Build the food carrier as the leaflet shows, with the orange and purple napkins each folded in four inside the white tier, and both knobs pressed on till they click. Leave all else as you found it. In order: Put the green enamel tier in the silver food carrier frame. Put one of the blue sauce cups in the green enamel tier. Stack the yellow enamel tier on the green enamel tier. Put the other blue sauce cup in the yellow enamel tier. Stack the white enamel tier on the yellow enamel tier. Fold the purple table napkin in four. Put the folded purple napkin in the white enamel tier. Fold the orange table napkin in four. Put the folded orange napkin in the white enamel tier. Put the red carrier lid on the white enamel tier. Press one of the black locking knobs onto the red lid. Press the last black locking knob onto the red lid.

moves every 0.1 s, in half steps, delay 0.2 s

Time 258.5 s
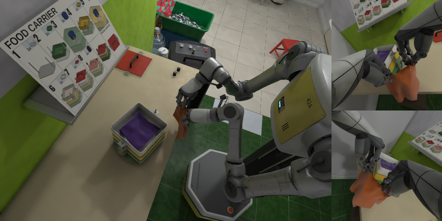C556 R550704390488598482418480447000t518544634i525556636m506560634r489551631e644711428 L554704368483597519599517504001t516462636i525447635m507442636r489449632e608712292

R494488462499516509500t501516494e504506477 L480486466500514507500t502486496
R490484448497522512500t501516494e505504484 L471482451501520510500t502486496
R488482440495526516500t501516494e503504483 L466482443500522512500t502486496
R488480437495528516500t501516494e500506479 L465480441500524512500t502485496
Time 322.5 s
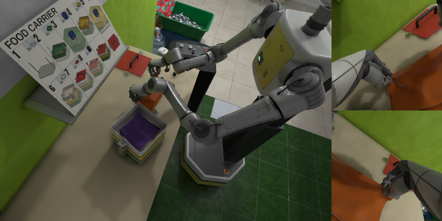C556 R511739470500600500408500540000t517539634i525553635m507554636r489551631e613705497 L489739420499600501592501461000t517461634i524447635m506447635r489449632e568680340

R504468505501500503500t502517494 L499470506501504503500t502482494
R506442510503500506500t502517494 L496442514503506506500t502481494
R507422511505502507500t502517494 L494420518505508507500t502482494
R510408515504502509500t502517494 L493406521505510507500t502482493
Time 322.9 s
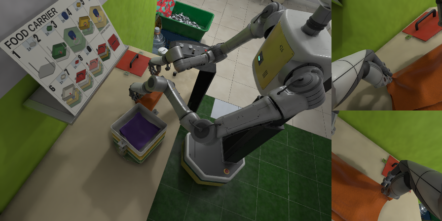C556 R511732471498600501408498540000t517539634i525553635m507554636r489551631e613704499 L489733422497600502591504459000t517460634i524447635m506447635r489449632e566679339

R511404518505502512500t502517494e484488521 L490404526506512510500t502482493e472462496
R510410522506502513500t502517494e486486524 L488410532508514514500t502482493e473464498
R514420529508504518500t502517494e499490525 L484420544511518518500t502482493
R518434533510504522500t502517494 L480432555513522521500t502482493
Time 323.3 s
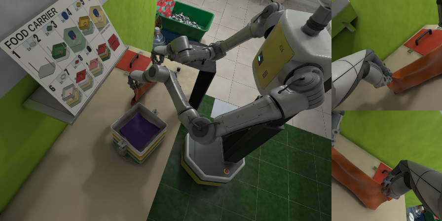C556 R513712475489599505410488541000t517539634i525553635m507554636r489551631e611702503 L486712428489599508586513451000t517461634i524447635m506447635r489449632e561671337

R520454534510504522500t502517494 L482452555514522520500t502481493
R515472530510504519500t502517494 L485472547511520518500t502481494
R510486519508502514500t502517494 L488486532508514514500t502481494
R506494510504500509500t502517494 L493494521507508508500t502482493
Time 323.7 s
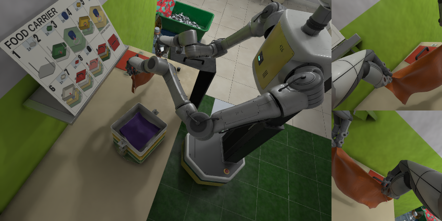C556 R516701483472595514415469542000t517539634i525553635m507554636r489551631e616702508 L481701441476595520573531439000t517460634i524447635m506447635r489449632e558668341

R504498505502500504500t502517494 L498498508504504505500t502482493
Rt502517494 Lt502482493
R503498499t502517494 L502498497t502482493i498511495
Rt502517494 Lt502481493
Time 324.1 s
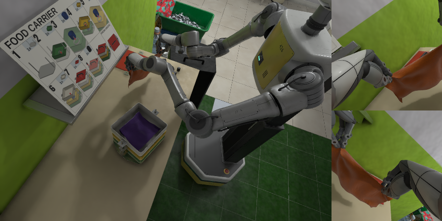C556 R516701485470594515416466541000t517539634i525553635m507554636r489551631e618702510 L480701444474594522570534438000t517460634i524447635m506447635r489449632e559669342

Rt502517494 Lt502482493
Rt502517494 Lt502482494
Rt502517494 Lt502482494i496510496
Rt502517494 Lt502482494
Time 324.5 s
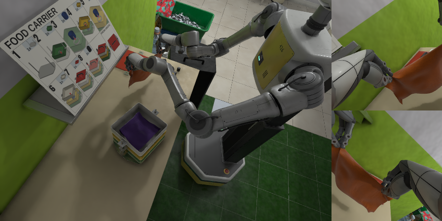C556 R516701485470594515416466541000t517539634i525553635m507554636r489551631e618702510 L480701444474594523570534438000t517460634i526448635m506447635r489449632e559669342

Rt502517494 Lt502482494
Rt502517494 Lt502482494
Rt502517494 Lt502482493m500506497
Rt502517494 Lt502482493
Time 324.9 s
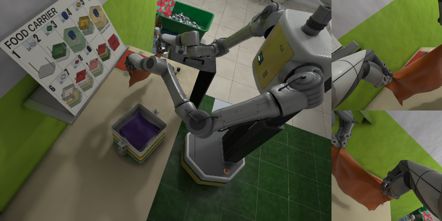C556 R516701485470594515416466541000t517539634i525553635m507554636r489551631e618702510 L480701444474594523570534438000t517460635i526448635m506447635r489449632e559669342

Rt502517494 Lt502481493
Rt502517494 Lt502481494
Rt502517494 Lt502481494
Rt502517494 Lt502481493
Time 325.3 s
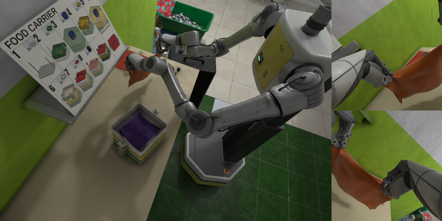C556 R516701485470594515416466541000t517539634i525553635m507554636r489551631e618702510 L480701444474594523570534438000t517460634i526448635m507447635r489449632e559669342

Rt502517494 Lt502483493
Rt502517494 Lt502482493
Rt502517494 Lt502482494m499507497
Rt502517494 Lt502482494
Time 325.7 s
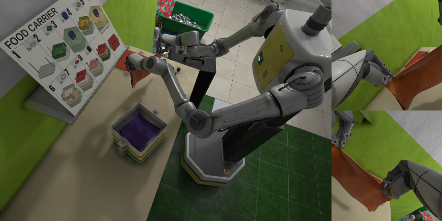C556 R516701485470594515416466541000t517539634i525553635m507554636r489551631e618702510 L480701444474594523570534438000t517458634i525451634m507446636r489449632e559669342

Rt502517494 Lt502482494
Rt502517494 Lt502482493
Rt502517494 Lt502482493m498508497
Rt502517494 Lt502482493
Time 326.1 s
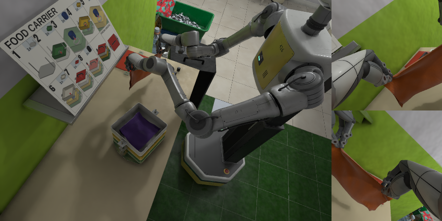C556 R516701485470594515416466541000t517539634i525553635m507554636r489551631e618702510 L480701444474594523570534438000t517458635i525451634m508446636r489449632e559669342

Rt502517494 Lt502482493
Rt502517494 Lt502482493
Rt502517494 Lt502483494m500507496
Rt502517494 Lt502483494
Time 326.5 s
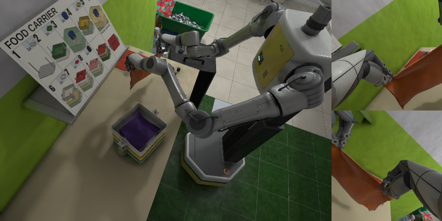C556 R516701485470594515416466541000t517539634i525553635m507554636r489551631e618702510 L480701444474594523570534438000t517458634i525450634m506447637r489449632e559669342

Rt502517494 Lt502483494
Rt502517494 Lt502483493
Rt502517494 Lt502483493
Rt502517494 Lt502483493
Rt502517494 Lt502483493
